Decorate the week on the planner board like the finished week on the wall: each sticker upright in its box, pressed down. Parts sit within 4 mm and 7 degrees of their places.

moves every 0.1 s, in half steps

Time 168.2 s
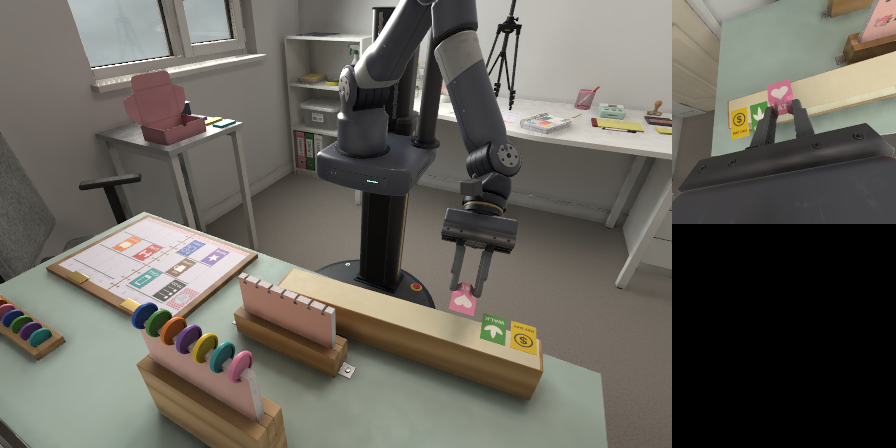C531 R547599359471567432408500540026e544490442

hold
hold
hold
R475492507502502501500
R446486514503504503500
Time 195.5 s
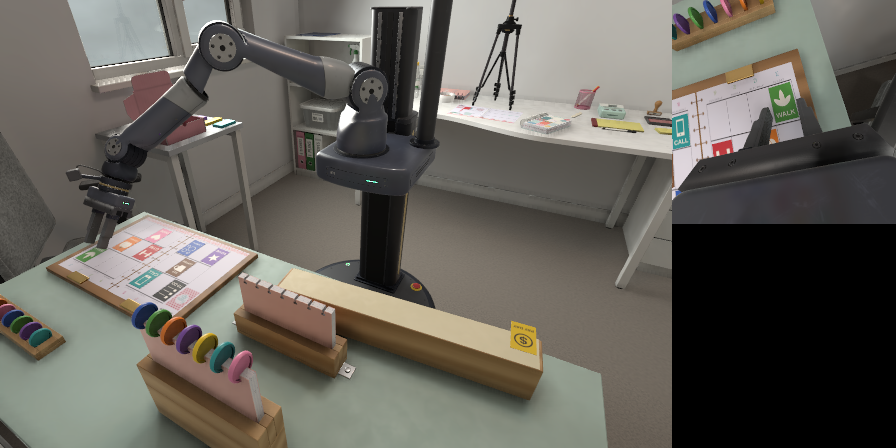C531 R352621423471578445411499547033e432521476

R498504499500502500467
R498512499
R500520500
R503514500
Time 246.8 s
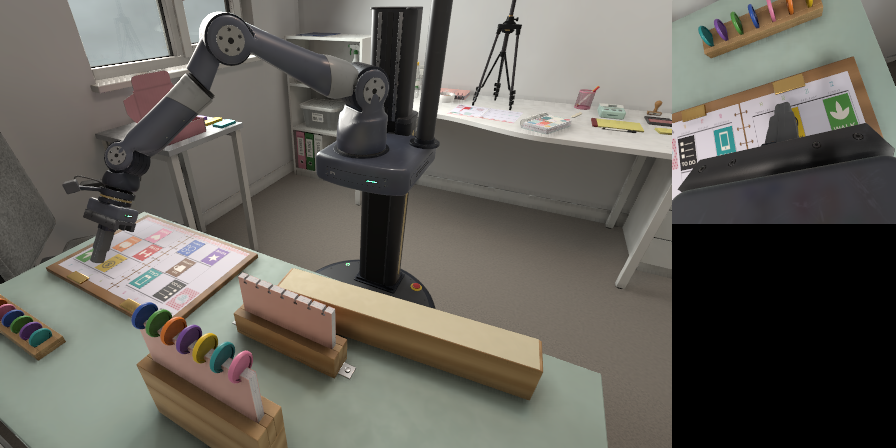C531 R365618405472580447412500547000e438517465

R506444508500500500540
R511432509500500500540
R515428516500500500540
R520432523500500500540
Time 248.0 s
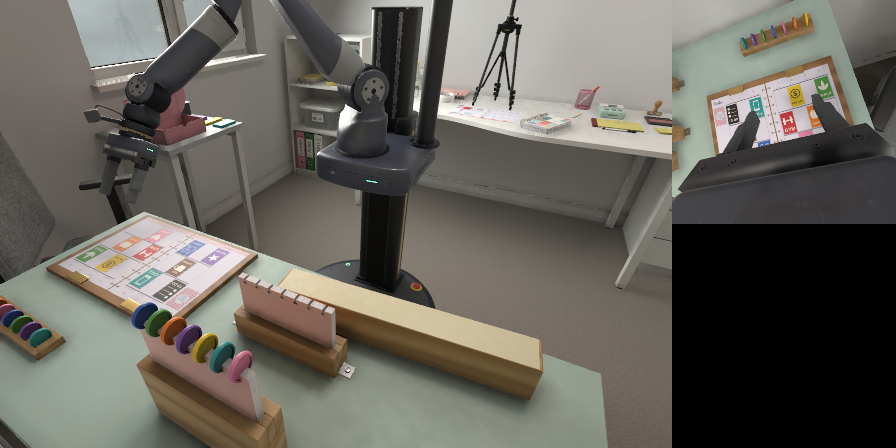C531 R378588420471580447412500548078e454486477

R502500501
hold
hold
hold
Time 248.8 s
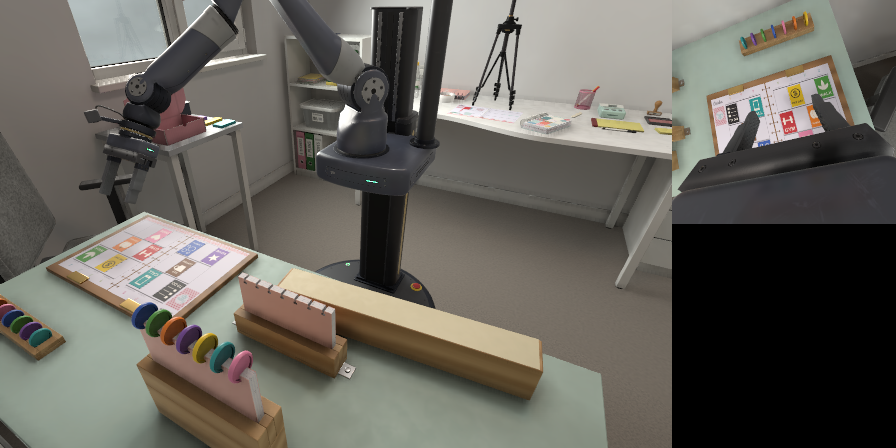C531 R378588420471580447412500548078e454486477

done
